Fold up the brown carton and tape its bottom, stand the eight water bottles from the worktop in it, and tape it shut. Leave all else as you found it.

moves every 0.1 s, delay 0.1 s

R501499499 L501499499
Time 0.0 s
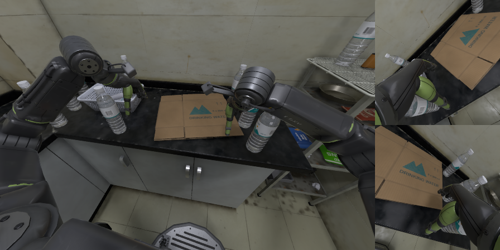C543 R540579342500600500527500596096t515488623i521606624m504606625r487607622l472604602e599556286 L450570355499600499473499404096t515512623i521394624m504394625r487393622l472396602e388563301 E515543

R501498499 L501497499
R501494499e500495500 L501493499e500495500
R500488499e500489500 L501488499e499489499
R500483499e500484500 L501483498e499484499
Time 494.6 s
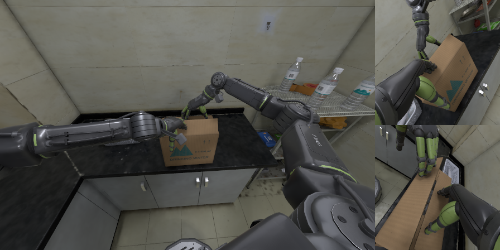C540 R512599380504600502400504503096t515488623i521602625m503607625r488607622l472602603e582560328 L489599347510598520457522412096t515512623i521394624m506395625r493398622l472396603e405545281 E477541

L488519515m497498500r493489497
L490518510m496497500r495497499e502507502
R500509497498499496500 L493515505m496497500r500503501e503503502
R500509497 L495510502m496499500r502505502e503502502
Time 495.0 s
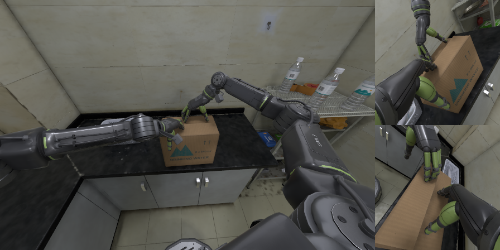C540 R512599380503600501400503503096t515488623i521602625m504606625r488607622l472603603e583560327 L486604351510597520458522412096t515512623i521394624m505391624r485389620l472396602e406548281 E477541

L497506500m496501501
hold
Lm498504502
hold
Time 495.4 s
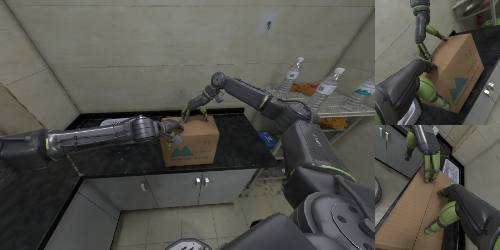C540 R512600380503600501400503503096t515488623i521602625m504606625r488607622l472603603e583560327 L486605351510597520458522412096t515512623i521394624m503390624r488393622l472396602e406549281 E477541

R500506498 L498501499t500489501i500517502m501516501r500512500l500509505
R500502498 L498496498
R500494499499500497500m502502500 L498487496t500486501i500515501r500511500l500509504
R500482499499502499500 L497478492t500488500i500512500m500513500r500511500l501510503
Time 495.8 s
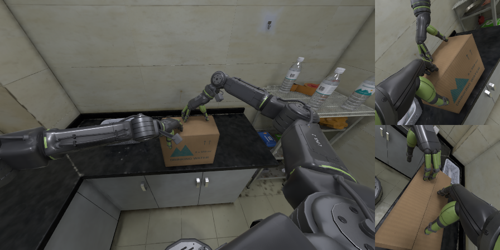C540 R512598379504600500400504503096t515488623i521602625m506606626r488607622l472603603e583560327 L486602351509598520458522412080t515500624i521410626m504400625r488405622l472405607e406547280 E477541

R501471496500505501500m500502500 L496467491t500489500i500504500m500513501r500511500l500508502
R502465492501509504500i500504499m499500500 L495459492t500496500i500504500m500513501r500504500l500506501
R507462492501513506500m498499500e519488490 L497452493t500497500m500505500r500503500e499470492
R514462494501517507500e522487487 L497448494t500501500i500500499m500500499r500502500e500469491
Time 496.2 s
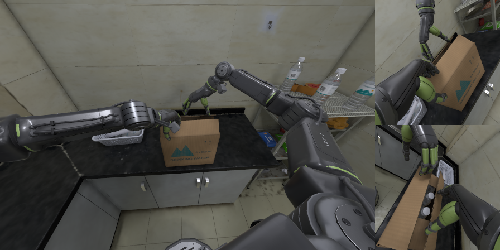C540 R514585377499600501401499516096t515488623i521605624m505607626r488607622l472603603e588555324 L484586348509598519459521411060t515491625i521417626m504415626r488414622l473414609e405536277 E477541

R524464499500520505500 L497450496t500490499i500504499m500501499e501474492
R533469505500521502500 L498459497t499500500i500501500m500501500e503481495
R539471510499522501500 L499472499t500490499i500506500m500504500
R542472512499523500500 L499486499t500503500i500498500m500502500
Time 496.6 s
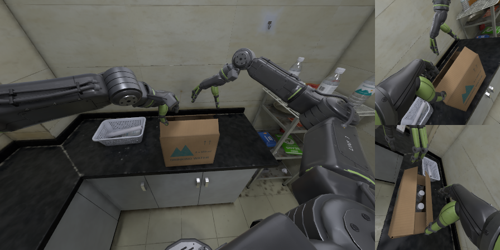C540 R527571380494600502411494546096t515488623i521606624m504607626r488607622l472603603e598551317 L483568348509598518459521411053t515486624i521419625m504416625r488416622l473414609e405527274 E477541

R543473513499523499500 L499495498
R543473513499523499500
R544472513499523499500
R544472512499523498500
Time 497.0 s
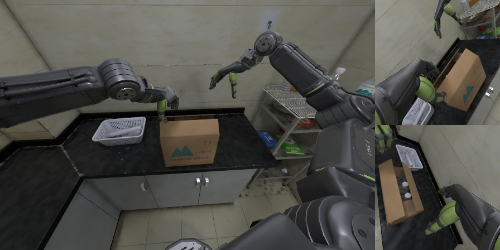C540 R546560386495600502433495574096t515488623i521606624m504607626r488607622l472603603e602548313 L483567347509598518459520411057t515488624i521417625m504417625r488416622l473414609e404527274 E477541

R544473512500523498500
R544472512500523499500 L499499499
R544472512499523499500
R543473513499523498500e493485503
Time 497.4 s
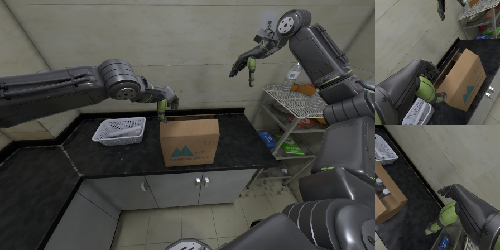C540 R566549391497600502462497593096t515488623i521606624m504607626r488607622l472603603e602544313 L483567347509598518459520411057t515489624i521417625m504417625r488416622l473414609e404527274 E477541

R543472513500523498500e492482503
R544471512500523498500
R543473512499522498500
R540475512499521498500
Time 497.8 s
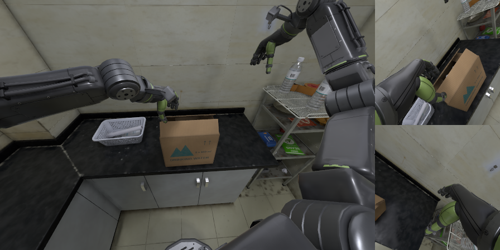C540 R586538397498600500496499600096t515488623i521606624m504607626r488607622l472603603e597535315 L483567347509598518459520411057t515489624i521417625m504417625r488416622l473414609e404527274 E477541

R533478509500518498500
R524483506500513498500
R513490502500507499500
R504495500501503499500
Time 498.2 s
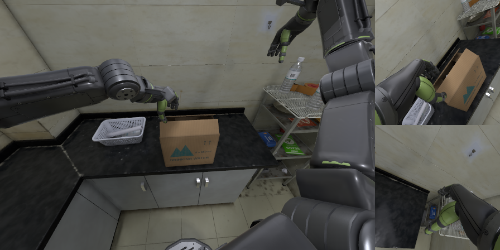C540 R597531400499600499516501599096t515488623i521606624m504607626r488607622l472603603e590528317 L483567347509598518459520411057t515489624i521417625m504417625r488416622l473414609e404527274 E477541

hold
hold
hold
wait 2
R498499498
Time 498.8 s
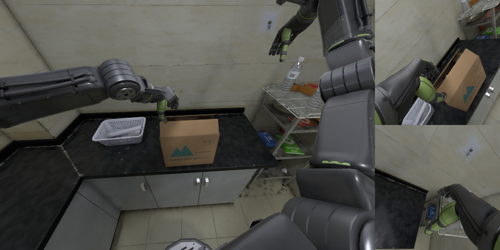C540 R597531401500600500517500598096t515488623i521606624m504607626r488607622l472603603e591528317 L483567347509598518459520411057t515489624i521417625m504417625r488416622l473414609e404527274 E477541

hold
hold
hold
B500499500
B500494499
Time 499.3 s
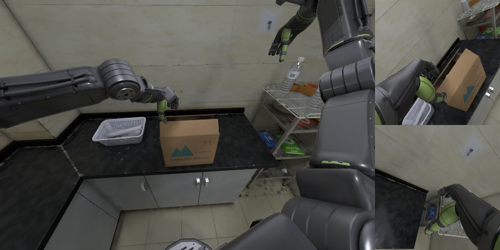C540 R597531401500600500517500598096t515488623i521606624m504607626r488607622l472603603e591528317 L483567347509598518459520411057t515489624i521417625m504417625r488416622l473414609e404527274 E477541

B501488499
B501482499
B501476498
L501499500 B501470497
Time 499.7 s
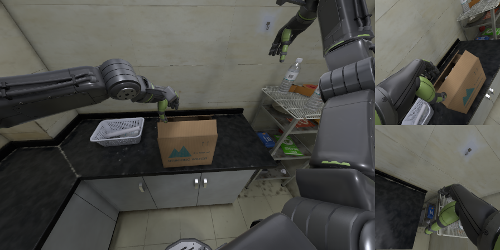C540 R597531401500600500517500598096t515488623i521606624m504607626r488607622l472603603e593528318 L484567348509598518459521411057t515489624i521417625m504417625r488416622l473414609e407527275 E477541

B502465497
B502460497
B502456497
B502453496
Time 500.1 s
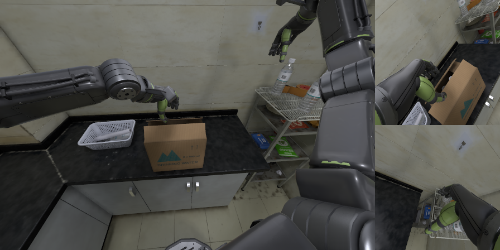C540 R597531401500600500517500598096t515488623i521606624m504607626r488607622l472603603e593528318 L483567348509598518458520411057t515489624i521417625m504417625r488416622l473414609e407527275 E477541

B502449496
B503446496
B503444496
B503443495
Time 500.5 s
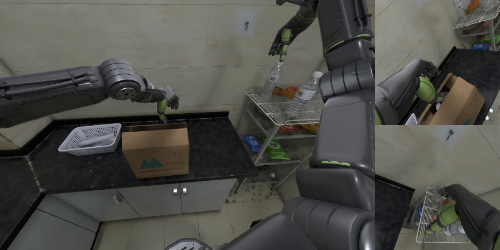C540 R597531401500600500517500598096t515488623i521606624m504607626r488607622l472603603e594528318 L483567348509598518459520411057t515489624i521417625m504417625r488416622l473414609e408527276 E477541

B502442495
B502442495
B502443496
B503445496
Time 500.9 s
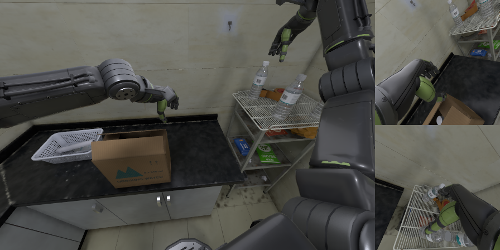C540 R597531401500600500517500598096t515488623i521606624m504607626r488607622l472603603e594528318 L483567347509598518459520411057t515489624i521417625m504417625r488416622l473414609e407527275 E477541

B503447496
B503448496
B502453496
B502457496
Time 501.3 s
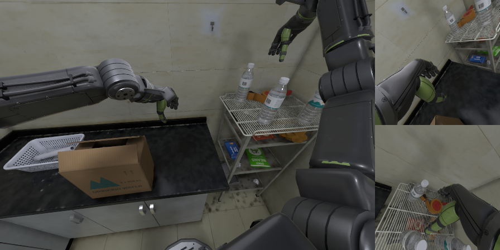C540 R597531401500600500517500599096t515488623i521606624m504607626r488607622l472603603e593528317 L483567347509598518459520411057t515489624i521417625m504417625r488416622l473414609e406527274 E477541

B502461497
B502465497
B501470498
B501476498
